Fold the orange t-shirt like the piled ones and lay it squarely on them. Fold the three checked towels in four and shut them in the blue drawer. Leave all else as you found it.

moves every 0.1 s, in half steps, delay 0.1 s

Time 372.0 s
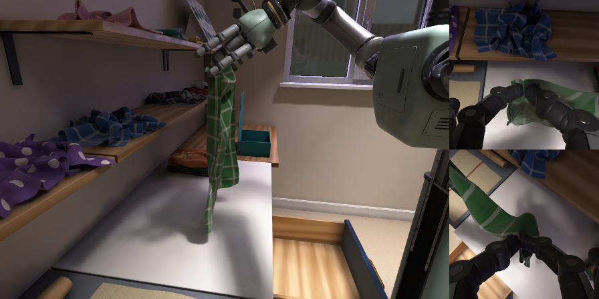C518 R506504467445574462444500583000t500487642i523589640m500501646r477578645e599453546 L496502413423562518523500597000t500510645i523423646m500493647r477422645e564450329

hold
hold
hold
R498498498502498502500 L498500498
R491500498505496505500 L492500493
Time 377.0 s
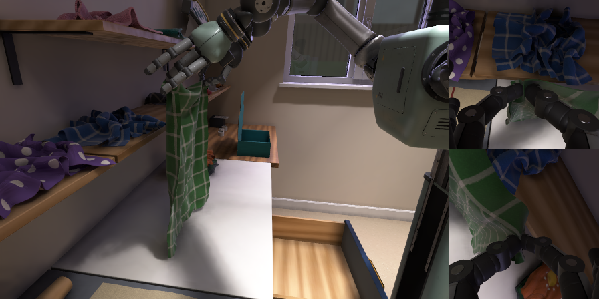C518 R484518462431571488438449559000t500489642i523589640m500501645r477578645e583448524 L472511402425564514518500598000t500510645i523423646m500493647r477422645e558459327

R527526494501500496500 L528526496498500492500
R532530495501502496500 L532528495498502492500
R536530494501502496500 L536528494498500492500
R538530494501500496500 L538528494498500492500
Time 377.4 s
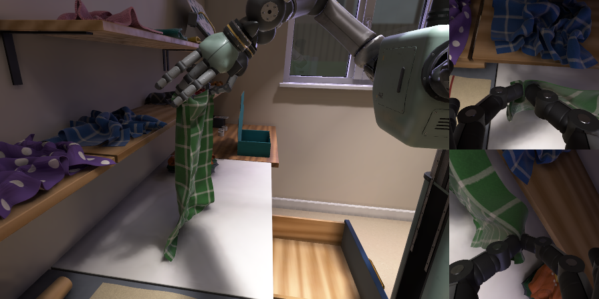C518 R489524461433573489436451559000t500489642i523589640m500501645r477578645e582448524 L478518401429569513518500598000t500510645i523423646m500493647r477422645e558460325

R540530495501500496500 L539530493498500492500
R540532495501502496500 L539530493498500490500
R538532494499502494500 L538530496498500490500
R536532494499500494500 L538532496498500490500e500500498
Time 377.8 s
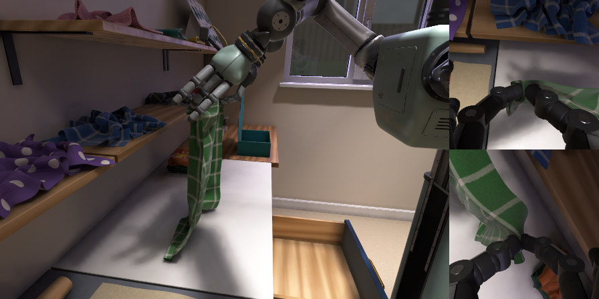C518 R497532459435576490435452559000t500489642i523589640m500501645r477578645e582449524 L486525400433573512518500598000t500510645i523423646m500493647r477422645e559462323

R536532496500500492500 L538532494498500490500
R540532495500502492500 L538530494498500490500
R539532493500502492500 L539532493498500490500
R539532491500500492500 L539532493497500488500
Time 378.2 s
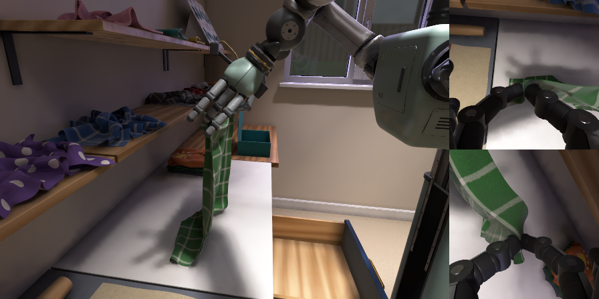C518 R505539458439579491433456560000t500489642i523589640m500501645r477578645e581450524 L494532398438578511518500598000t500510645i523423646m500493647r477422645e559462322

R539532493500500492500 L539532493497500488500
R538532496500500492500 L540532495498500490500
R540534495500500492500 L540534495498500490500
R539534493500502492500e490506490 L538534494498500490500
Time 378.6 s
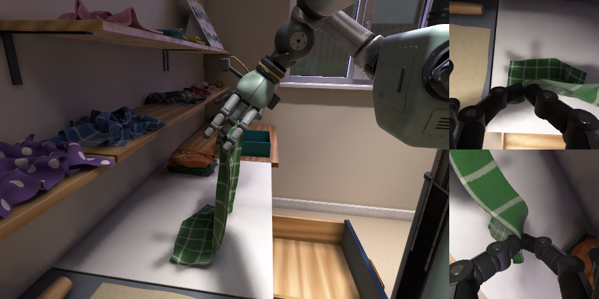C518 R513547456444583491431460560000t500489642i523589640m500501646r477578645e579451523 L502540397445583510518500598000t500510645i523423646m500493647r477422645e558464321

R538534494500502492500e489506488 L538534494497500488500e498504500
R538534494500500492500e488508492 L539534493497500488500
R538532494498500490500 L538532494498502490500
R538534494498500490500 L538532494498500490500
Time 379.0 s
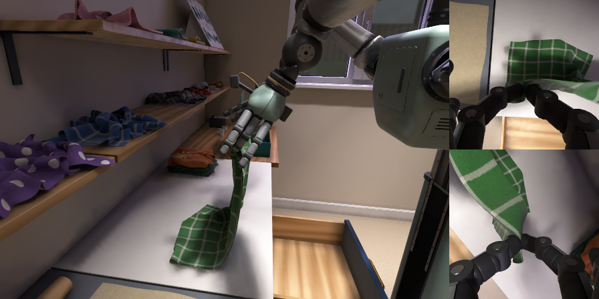C518 R521554455449586492429464561000t500489642i523589640m500501646r477578645e577453520 L510548395452587508518500598000t500510645i523423646m500493647r477422645e558465321

R538536494500500490500 L538534494498500490500
R538534496500500490500 L536534494498500490500
R538534496500502490500 L538534494498500490500
R536534494500502490500 L538534496498500490500
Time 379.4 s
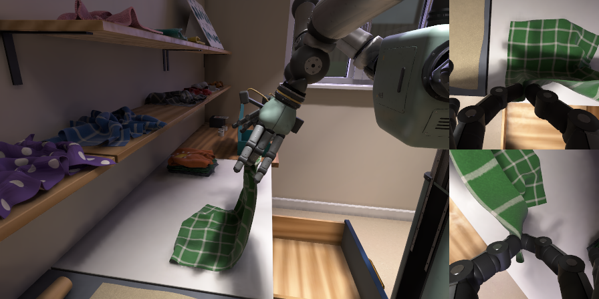C518 R529562453456589491427470561000t500489642i523589640m500501646r477578645e574456519 L518556394458591507518500598000t500510645i523423646m500493647r477422645e557468320

R534532495500500490500 L534530497498500490500
R532528495498500490500 L532528495498500492500
R524520497499500494500 L524520497499500494500
R516516499499500496500 L518514498499500496500
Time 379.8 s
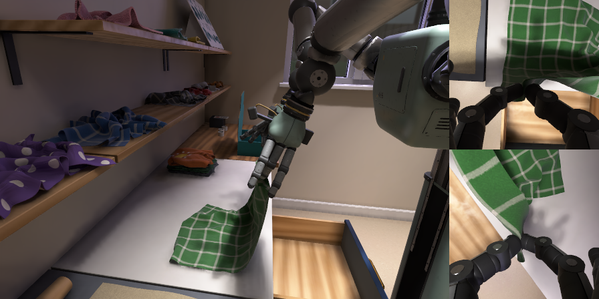C518 R536570452463592491425476562000t500489642i523589640m500501646r477578645e570459517 L525563392464593506518501598000t500510645i523423646m500493647r477422645e555470321

R508508500 L510506500
hold
hold
hold
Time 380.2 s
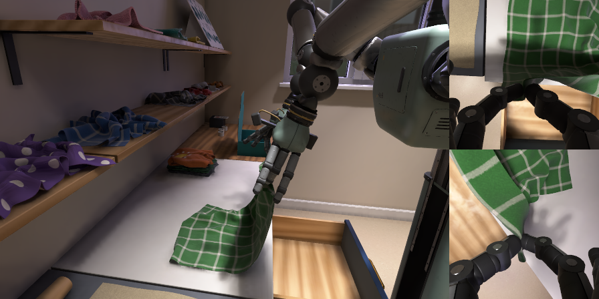C518 R538572452464593491425477562000t500489642i523589640m500501646r477578645e569460517 L527565392466594506518501598000t500510645i523423646m500493647r477422645e555471321

hold
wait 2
R497502503 L497504503
R489508505500500498500 L489510505
R481516506 L483516506e490506510
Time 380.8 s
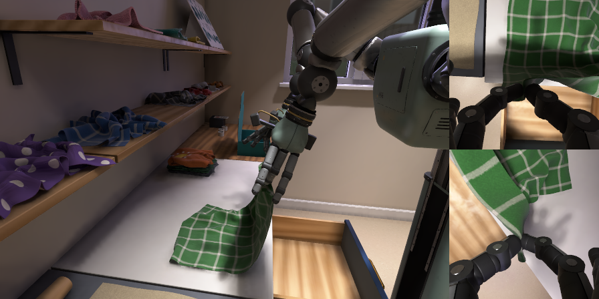C518 R537573452464593491425477562000t500489642i523589640m500501646r477578645e569461517 L526566392466594506518501598000t500510645i523423646m500493647r477422645e554472321

R475522508500500498500e492516500 L477520507e488508511
R471524508 L471524506e486514511
R469526509500500498500 L467528507
R467526509 L467528509
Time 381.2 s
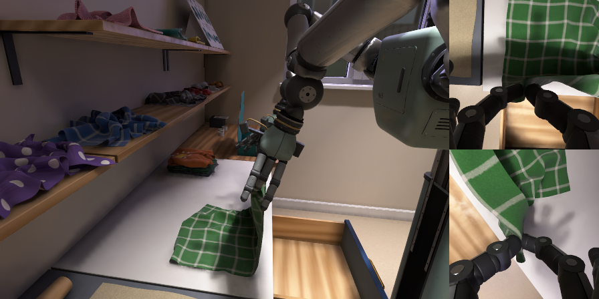C518 R531578453466594491424478562000t500489642i523589640m500501646r477578645e568464517 L520571393466594506518501598000t500510645i523423646m500493647r477422645e552474323

R467526509500500498500 L467528509
R469528509500500498500 L469530507
R469528509500500498500 L469530507
R469528509500500498500 L469530507
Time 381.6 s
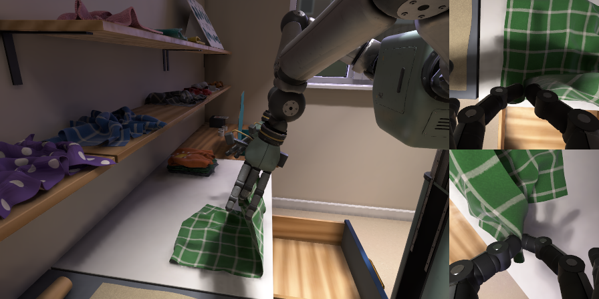C518 R524584455468594491424480562000t500489642i523589640m500501646r477578645e565470518 L512578395467594506518500598000t500510645i523423646m500493647r477422645e548478326

R471526506497500497500 L469528509
R471526506 L469530509
R471528508500500498500 L469530509
R471528508500500498500 L469532507
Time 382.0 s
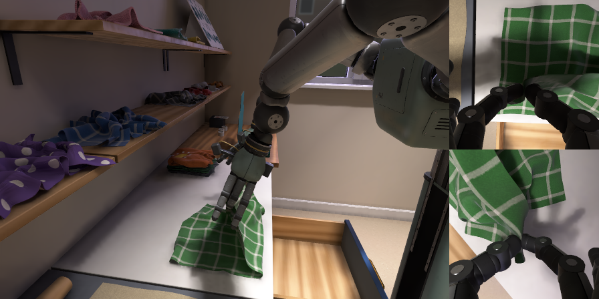C518 R516591457470595490423482562000t500489642i523589640m500501646r477578645e562475518 L505585397467594506518500598000t500510645i523423646m500493647r477422645e545482329

R471526506500500498500 L469530507
R471528508500500498500 L469530509
R473528508499500496500 L469530509e485534516
R471528508 L469532507e485538516
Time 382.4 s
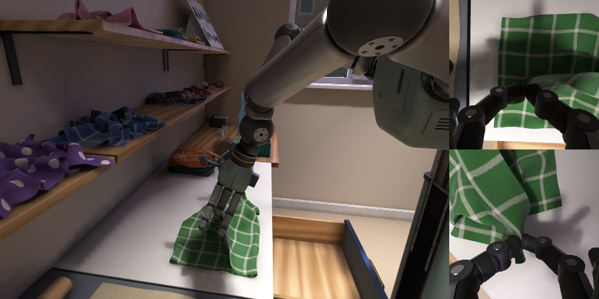C518 R510597458472595490423484562000t500489642i523589640m500501646r477578645e560481516 L497592398467594506518500598000t500510645i523423646m500493647r477422645e542487332

R473528506498500498500 L471532506e486530519
R473526506500500498500 L471530508e486526521
R473526508499500496500 L471530508e487522523
R471526508 L471532508e486520528
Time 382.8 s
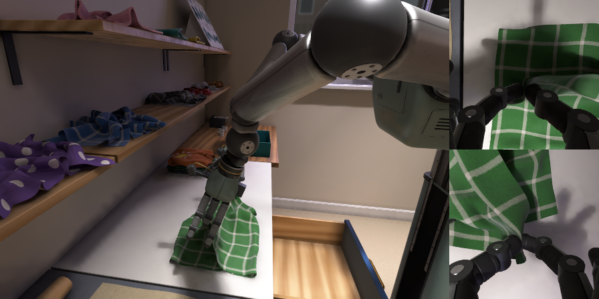C518 R503604459474596490423486562000t500489642i523589640m500501646r477578645e558486514 L490600399467594506518500598000t500510645i523423646m500493647r477422645e539493335

R473528508500500498500 L473532506e486524528
R473528506500500498500 L471532506e486528528
R473526506 L471532506e486530528
R473526506500500498500 L471532506
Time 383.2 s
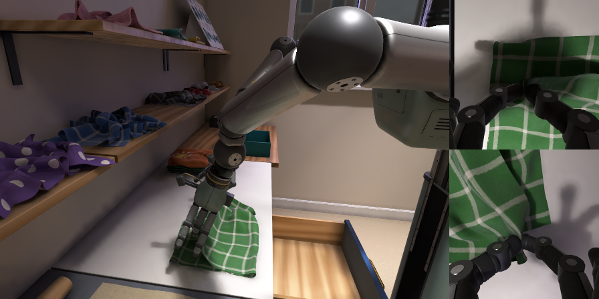C518 R496610461476597489422488562000t500489641i523589640m500501646r477578645e556492511 L483607401467594506518500598000t500510645i523423646m500493647r477422645e536498340

R473526508499500496500 L471532506
R473526506497500497500 L471532506498500500500
R473524506 L471530508
R475524508500500498500 L475528508
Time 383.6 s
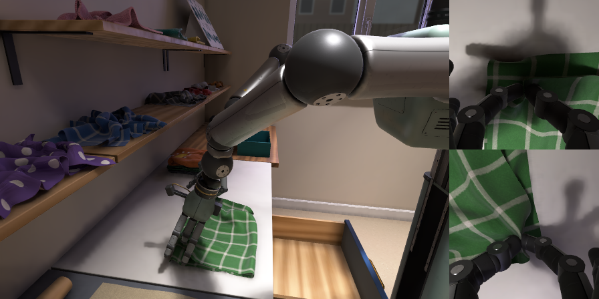C518 R490617462479597488422490562000t500489641i523589640m500501646r477578645e554499507 L476615402467594506518500598000t500510645i523423646m500493647r477422645e534503346

R479520507 L477524505e495532524
R484516503500500498500 L482518504e499534513
R488510503 L488512503e500528508
L494506501
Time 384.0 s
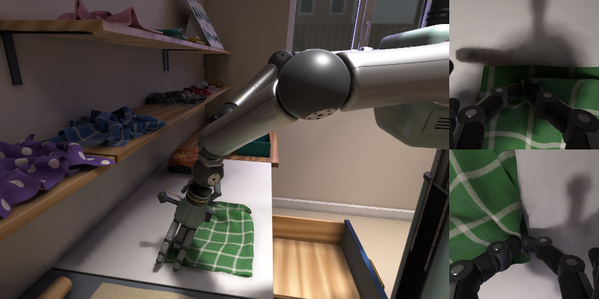C518 R485621463480597488422492562000t500489641i523589640m500501646r477578645e553504502 L471620403467594506519500598000t500510645i523423646m500493647r477422645e533509350

R500498502
R502498502500502500500
hold
hold
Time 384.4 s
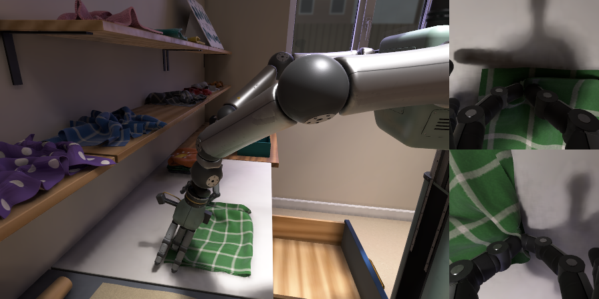C518 R484622463480597488422492562000t500489641i523589640m500501646r477578645e553506501 L470621403467594506518500598000t500510645i523423646m500493647r477422645e533511350

R502500502 L500498502
R501504504 L498500502
R501506506 L496502501
R501506506 L496502501
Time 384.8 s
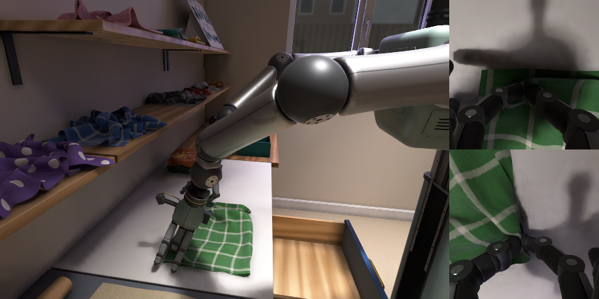C518 R484622463480597488422492562000t500489641i523589640m500501646r477578645e553506501 L469621403467594506518500598000t500510645i523423646m500493647r477422645e533511351

R501506504 L498500500
R503504503 L498500502
hold
hold
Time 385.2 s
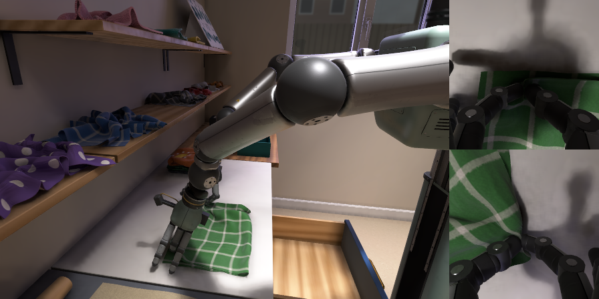C518 R484624464480597488422492562000t500489641i523589640m500501646r477578645e553507501 L468622403467594506518500598000t500510645i523423646m500493647r477422645e533512352

L502498500
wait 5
R500500502t500521488i500501499m500463469r500502499 L502498500t500486493i500497499m500523488r500498499
R499500504t500507497i500506496m500485488r500511494 L502498498t500499497i500488493m500506495r500488494
R499498504t500488502i500510492m500515499r500517490 L501498496t500514500i500484491m500487499r500482490
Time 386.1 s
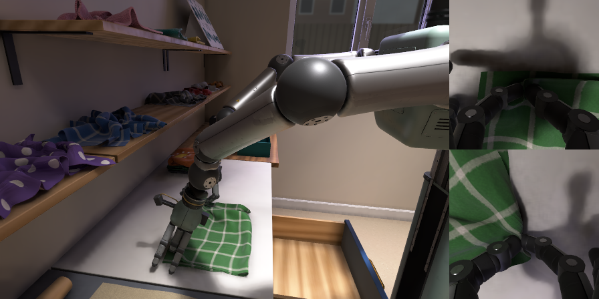C518 R484624464480597488422492562000t500489641i523589640m500501646r477579644e553508501 L468622403467594506518500598000t500510645i523420645m500493647r477421645e533512352

R497498505t500482504i500511491m500526501r500519488 L501498494t500519500i500482488m500479500r500486491
R497498505t500479504m500527501r500515489 L501496494t500519501i500487491m500478501r500489492
R499498504t500487502i500506495m500517501r500509493 L501496494t500511500i500492493m500488500r500491493
R497498505m500506500r500505496 L501498496i500495495m500496500r500493494
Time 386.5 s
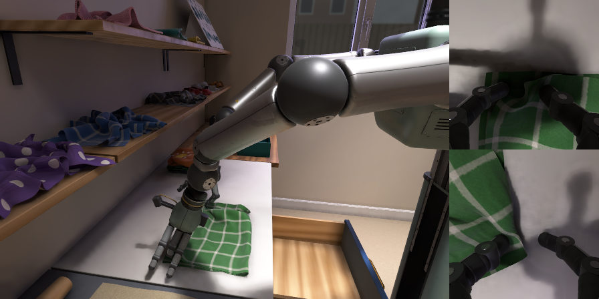C518 R483624465480597488422492562035t500473645i523600631m500526646r477599632e553508501 L468622402467594506518500598035t500527645i523401633m500474647r477403634e533512351

R497498505 L501498496
R499498504t500498500 L501498494r500498498
R499498504 L501498494r500496496
R497498505m500499500 L501498494r500496496
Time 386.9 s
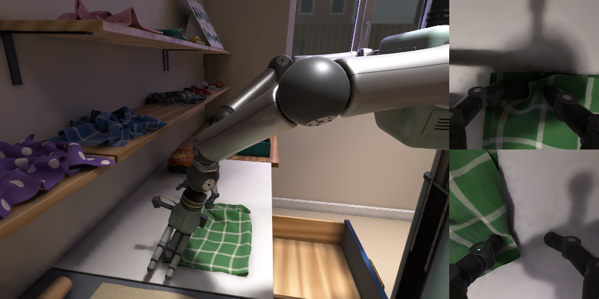C518 R482624466481597488422492562042t500469645i523603629m500528646r477603629e553508500 L468622400467594506518500598040t500530645i523398629m500472647r477400632e533512350

R497498507 L501496494r500497497
R497498507t500501500 L501496494
R497498505 L503498495r500497498
R500500502t500502500 L503498497
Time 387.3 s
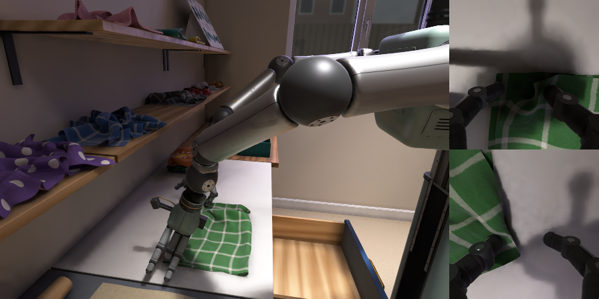C518 R480624467480597488422492562042t500469645i523603629m500528646r477603629e553509500 L467622399467594506518500598040t500530645i523398629m500472647r477400632e533512349

L502498500r500497497
Rt500502500
Lr500499499
hold
R502498502
R502496502t500501500 L502496502
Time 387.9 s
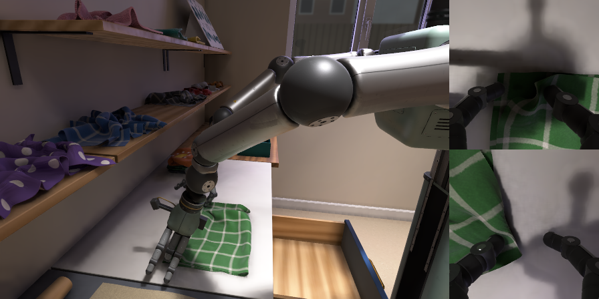C518 R480624467480597488422492562040t500470645i523603629m500528646r477603629e553509500 L467622399467594506518500598040t500530645i523398629m500472647r477397629e534512349

R507488503500504500500 L504488501
R511476502500510502500 L504476501500500498500
R514460499501518504500 L506464501
R518454500501524504500t500499500 L506458501499500496500
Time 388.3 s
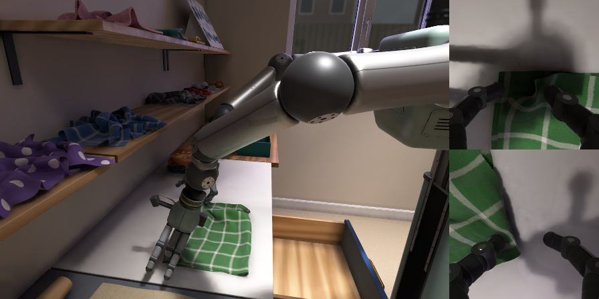C518 R481620467479597489426491566039t500471645i523603629m500528646r477603629e553507502 L468619399467594506518500598040t500530645i523398629m500472647r477397629e534510348

R520458500500528502500 L506462501
R522466497498532502500e503476505 L507472503499500496500
R522476497498534502500e502486508 L507480505499500496500
R522480497496536501500e502496508 L506484507499500496500
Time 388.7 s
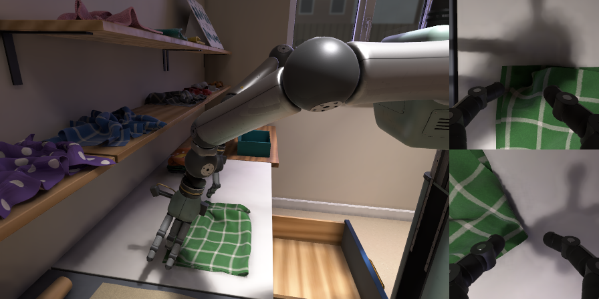C518 R485612467475597494443490581040t500470645i523603629m500528646r477603629e554499506 L469612399470595505519500598040t500530645i523398629m500472647r477397629e534506347

R524484497494536499500e502500508 L506488509
R522484497494538501500 L506490511499500496500
R522484497496536501500 L505486511
R524488497496536501500 L507488513500500498500
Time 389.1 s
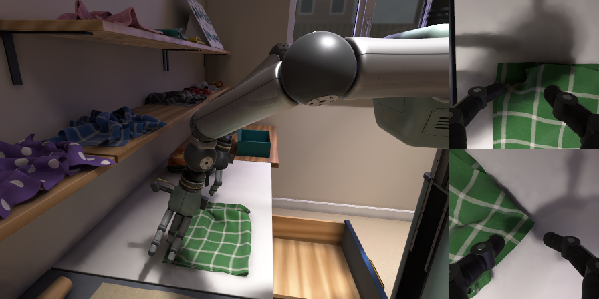C518 R489609466473596498468493594040t500470645i523603629m500528646r477603629e555497509 L470610401472596505519500598040t500530645i523398629m500472647r477397629e533504348

R524490497494536501500 L507490515499500496500
R522492497494536501500 L505492515
R520492498494536501500 L505494513
R521492495494536501500 L507496515500500498500
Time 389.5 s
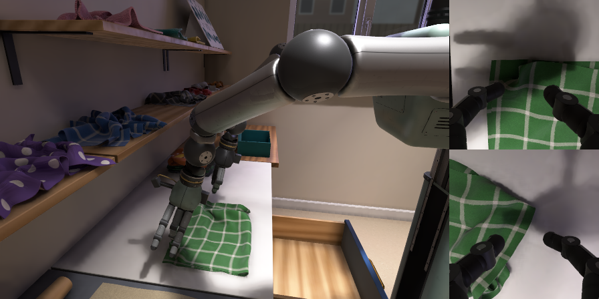C518 R494607465472596502495497600040t500470645i523603629m500528646r477603629e555498511 L471608404474597505518500598040t500530645i523398629m500472647r477397629e533503351

R521492495494536501500 L505496513499500496500
R522492497494536501500 L505496513
R522494497492536502500 L505498511500500498500
R521494495490534502500 L505498511498500498500
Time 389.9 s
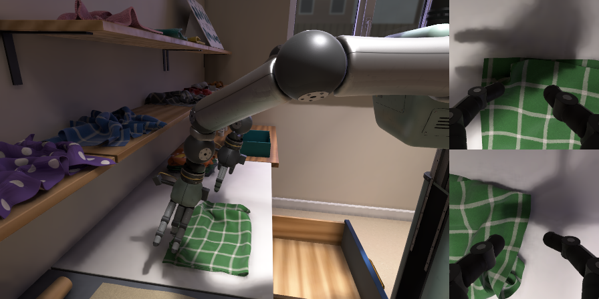C518 R498606464472596505522502597040t500470645i523603629m500528646r477603629e556499512 L471608406476597504518500598040t500530645i523398629m500472647r477397629e532503353

R521494495490534502500 L505498513498500498500
R521494493491534504500 L505498513500500498500
R521494491489536505500 L505498511499500496500
R521494491489536505500 L505498513
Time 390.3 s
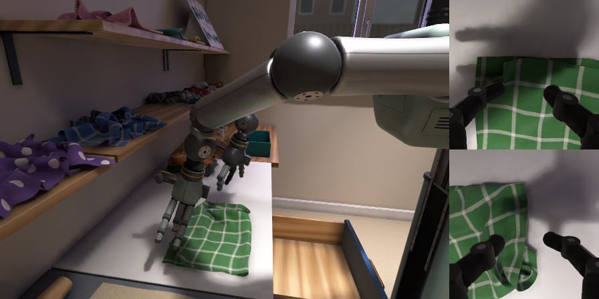C518 R502605463471596505547509588040t500470645i523603629m500528646r477603629e556501515 L472608409478598503518501598040t500530645i523398629m500472647r477397629e531503356

R521496491488534503500 L505498513500500498500
R520496489488534503500 L505498511
R520494489491534504500 L505498513500500498500
R520496489491534504500 L505498513
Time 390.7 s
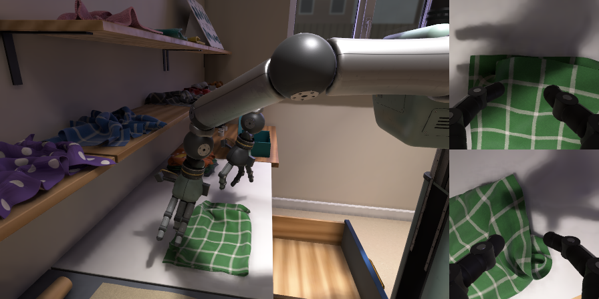C518 R506604461470595505568518571040t500470645i523603629m500528646r477603629e557503516 L472608412480598503518501598040t500530645i523398629m500472647r477397629e531503359

R518496490490534502500 L505498513500500498500
R516496490488536503500 L505498511499500496500
R516496488489536505500 L505498513
R516500488491534504500e496506491 L505498513500500498500
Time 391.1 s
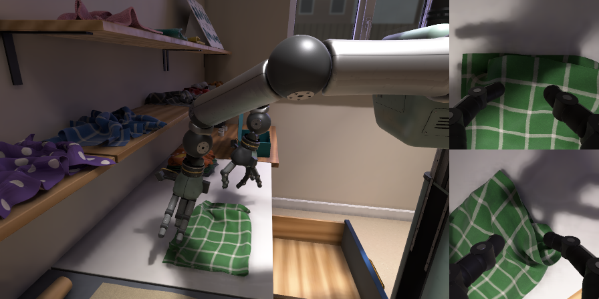C518 R510603458469595505584525549040t500470645i523603629m500528646r477603629e557506516 L473608414482598503518501598040t500530645i523398629m500472647r477397629e531504363

R514498489489534505500 L505498511
R514496489489534505500 L504498509500500498500
R513498487488534503500 L505498511500500498500
R512500487488534503500 L505498513500500498500
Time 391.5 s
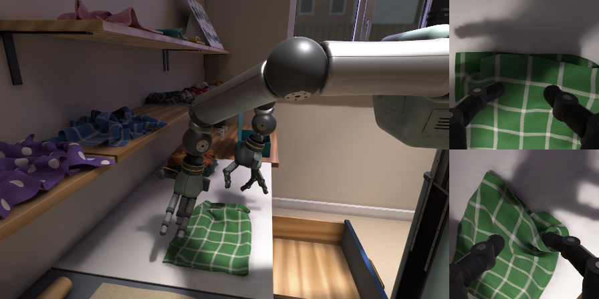C518 R513603455467594506592531523040t500470645i523603629m500528646r477603629e556507515 L473608417484599503518501598040t500530645i523398629m500472647r477397629e530504365

R513500485487534505500e496496491 L505498511500500498500
R513498483487534505500e495488485 L505498511500500498500
R511496483489534505500e494496483 L505500511500500498500
R513498483488534503500e494496483 L505500511500500498500
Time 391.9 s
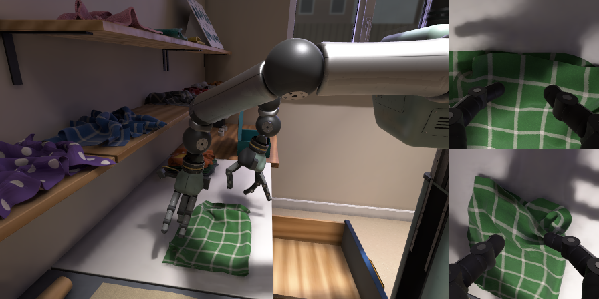C518 R515603452466594506594534496040t500470645i523603629m500528646r477603629e556507513 L474608419485599502518500598040t500530645i523398629m500472647r477397629e530505368

R511500483486534503500e494488483 L504500509500500498500
R509498484487534505500 L502498510500500498500
R511498483489534505500 L505500511500500498500
R510498481488534503500e494500481 L505500511500500498500
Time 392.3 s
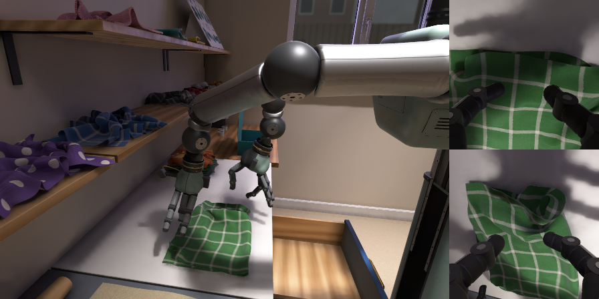C518 R516603448465593506588535469040t500470645i523603629m500528646r477603629e555506510 L474609422487599502518500598040t500530645i523398629m500472647r477397629e530505371

R508500480488534503500e492488473 L504500509500500498500
R506498480487534505500e495494479 L504500509500500498500
R506498480487536505500e496504480 L504500509500500498500
R506500482486534503500 L504500509500500498500
